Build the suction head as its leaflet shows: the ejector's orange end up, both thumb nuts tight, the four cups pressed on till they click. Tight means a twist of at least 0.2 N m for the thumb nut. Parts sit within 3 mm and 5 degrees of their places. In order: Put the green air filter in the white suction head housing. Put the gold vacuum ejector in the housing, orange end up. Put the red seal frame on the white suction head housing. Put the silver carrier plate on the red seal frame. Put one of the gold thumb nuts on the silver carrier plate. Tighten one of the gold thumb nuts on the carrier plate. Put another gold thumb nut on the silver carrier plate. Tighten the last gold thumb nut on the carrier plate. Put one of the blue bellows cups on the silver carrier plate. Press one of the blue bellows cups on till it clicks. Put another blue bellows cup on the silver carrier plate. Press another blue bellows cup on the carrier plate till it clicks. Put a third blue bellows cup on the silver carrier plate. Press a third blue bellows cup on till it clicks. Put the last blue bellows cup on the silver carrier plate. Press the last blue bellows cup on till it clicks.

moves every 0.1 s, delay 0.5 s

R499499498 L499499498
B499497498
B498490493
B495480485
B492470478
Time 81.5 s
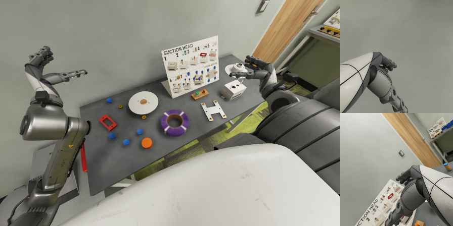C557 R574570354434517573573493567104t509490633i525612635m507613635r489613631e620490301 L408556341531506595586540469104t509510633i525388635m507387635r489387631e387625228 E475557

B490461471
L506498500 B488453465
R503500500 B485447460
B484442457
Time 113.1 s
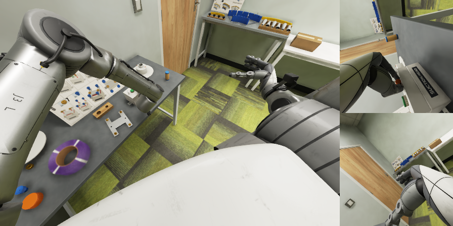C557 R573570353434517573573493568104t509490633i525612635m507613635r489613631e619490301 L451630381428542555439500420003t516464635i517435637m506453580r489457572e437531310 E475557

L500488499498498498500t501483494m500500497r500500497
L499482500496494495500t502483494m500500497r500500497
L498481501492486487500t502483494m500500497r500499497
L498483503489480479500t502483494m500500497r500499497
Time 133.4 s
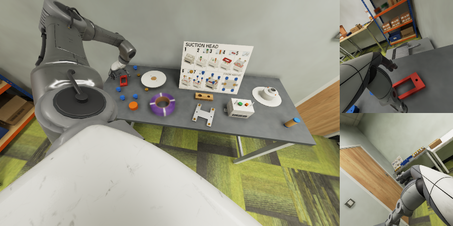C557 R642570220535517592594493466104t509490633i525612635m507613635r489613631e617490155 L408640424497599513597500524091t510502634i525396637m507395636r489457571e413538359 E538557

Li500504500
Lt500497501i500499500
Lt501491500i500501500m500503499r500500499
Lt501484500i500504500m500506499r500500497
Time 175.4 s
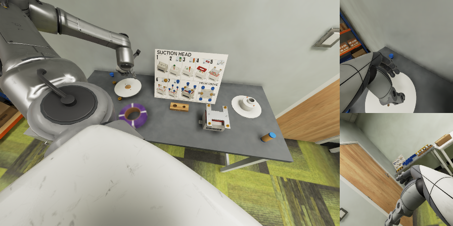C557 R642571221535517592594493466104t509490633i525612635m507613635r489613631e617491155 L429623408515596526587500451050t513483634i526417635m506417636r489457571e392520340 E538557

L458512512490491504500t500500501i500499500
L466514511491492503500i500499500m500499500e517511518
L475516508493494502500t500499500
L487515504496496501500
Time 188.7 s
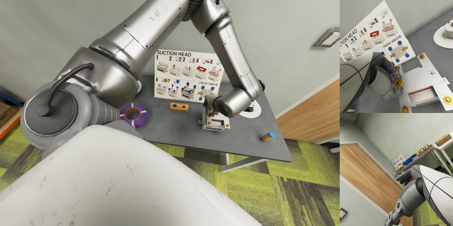C557 R642571221535517592594493466104t509490633i525612635m507613635r489613631e616491155 L551623332499600499484499401017t515469634i526436635m506435635r489453560e505511353 E538557

L498499499499554499500t497486496e469497509
L499500499499554499500t496486496
L499499499499538499500t496486496
L499499499499516500500t496486496
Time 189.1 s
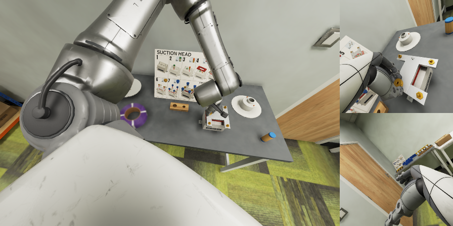C557 R642571220535517592594493466104t509490633i525612635m507613635r489613631e617491155 L552623332499600499423499437017t515469634i526436635m506436635r489453560e495505355 E538557

L499499500t496487496
Lt496486496
Lt497488496
L499499499500498500500t498495499i499503499m500502499
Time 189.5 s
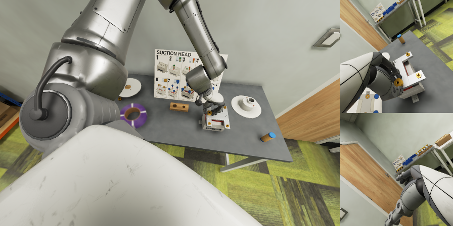C557 R642571220535517592594493466104t509490633i525612635m507613635r489613631e617491154 L552623331499600500402499521017t515469634i526435635m506435635r489453560e488498355 E538557

Lt500501500i500501500m500501500
L499499500500498500500i500499500m500499500
L498499500500497499500t500501500m500499500
L499500499500487499500i500499500m500498500e487511510
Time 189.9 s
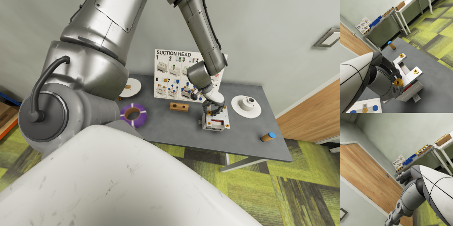C557 R642571220535517592594493466104t509490633i525612635m507613635r489613631e616491155 L551623331499600499404499527017t516468634i526435635m506435635r489453560e488498355 E538557

L499500500500473500500t500501500i500498500m500498500e476524518
L498500500500461500500t499505500i500494500m500494500r500501502e473537523
L497499500500454500500t499505500i500492500m500493500r500502505
L498498500501450500500t499503500r500503507e508535510
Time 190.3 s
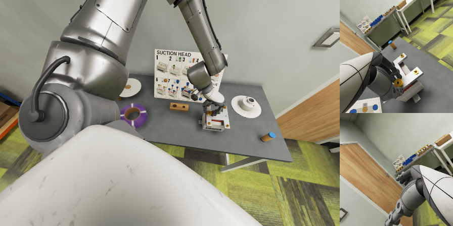C557 R642571220535517592594493466104t509490633i525612635m507613635r489613631e616491155 L551623331499600499403499525020t515471634i526434635m506434635r489453560e487499355 E538557

L499499499501449500500t500499500r500502507
L500499498502449500500i499499500m501499500r500501505
L500500499502448500500t500498500r500500504e545521491
L500500499501448500500
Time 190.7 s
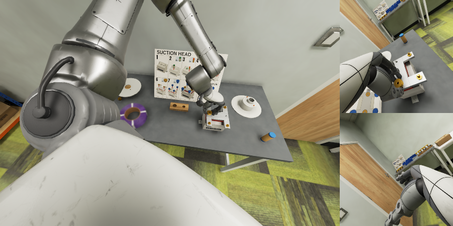C557 R642571220535517592594493466104t509490633i525612635m507613635r489613631e616491155 L552623331499600499402499480027t515474634i526430635m506430635r489454562e478511363 E538557

L499500499501449500500
L499500499501449501500
L499500500501449501500
L499500500501449501500e526511487
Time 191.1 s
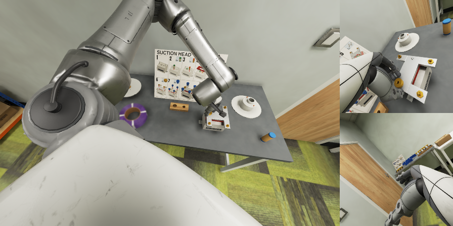C557 R642571220535517592594493466104t509490633i525612635m507613635r489613631e616491155 L551622332500600499435499424032t514474634i526426635m506426635r489457569e486520364 E538557

L499501499500449500500e525499485
L501500499501448500500e517501490
L500499500500448500500
L499500501500449500500e503509499
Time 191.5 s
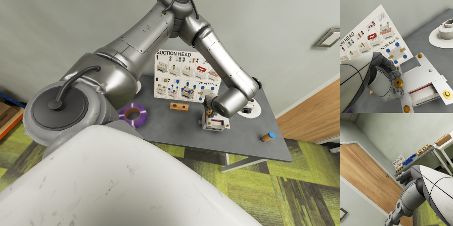C557 R642571220535517592594493466104t509490633i525612635m507613635r489613631e616491155 L551622331500600499516499401032t515474634i525426635m507426635r489456571e503532359 E538557

L499501501500449500500
L500499501500449499500
L499500501500449499500e483517511
L499500501500448500500
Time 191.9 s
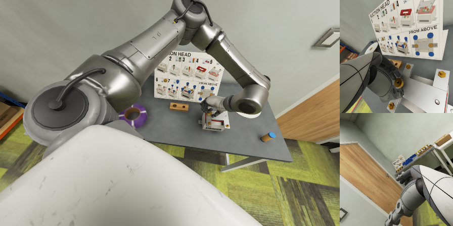C557 R642571220535517592594493466104t509490633i525612635m507613635r489613631e616491155 L551623331500600500574500433032t515474634i525426635m507426635r489456571e509533355 E538557

L499500500500448499500
L499500501500448499500
L499500501499448499500
L499500501499448499500
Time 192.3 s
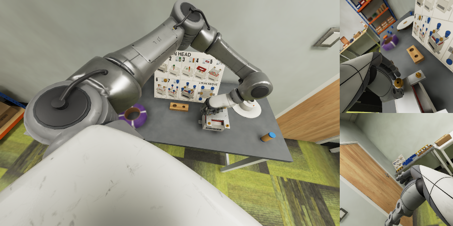C557 R642571220535517592594493466104t509490633i525612635m507613635r489613631e616491155 L551622331500600500600500503032t515474634i525426635m507426635r489456571e507538357 E538557

L498500500500449499500
L498500500500464499500
L499499500500484498500
L500500500
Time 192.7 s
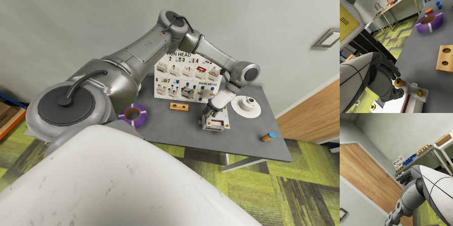C557 R642572220535517592594493466104t509490633i525612635m507613635r489613631e616492155 L551623331499600501563500578032t515474634i525426635m507426635r489456571e491545365 E538557

hold
hold
hold
Lt500498500i500502500m500502500
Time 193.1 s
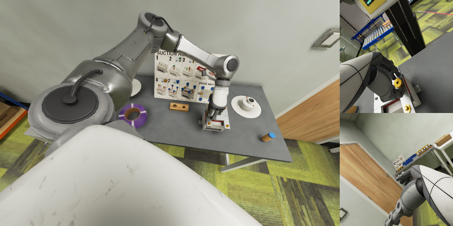C557 R642571220535517592594493466104t509490633i525612635m507613635r489613631e617492154 L551623331499600500507500600032t515474634i525426635m507426635r489456571e478546368 E538557

L499499500500501500500t501495500i500505500m500505500
L499499500500502500500
L499500499500502500500t501496500i500505500m500505500
L499500499500502500500t501497500i500505500m500505500
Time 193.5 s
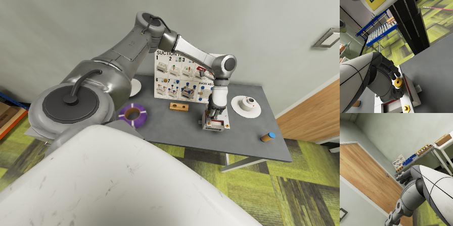C557 R642572220535517592594493466104t509490633i525612635m507613635r489613631e616492155 L551623331500600500506500600032t515474634i525426635m507426635r489456571e477546369 E538557

L498499500500504500500t500497500i500505500m500505500
L498499500500515500500t500501500i500500499m500505500
L498499500500529500500t500496499i500503499m500502499
L499500500500541500500t501489497i499507498m499504498r500500497
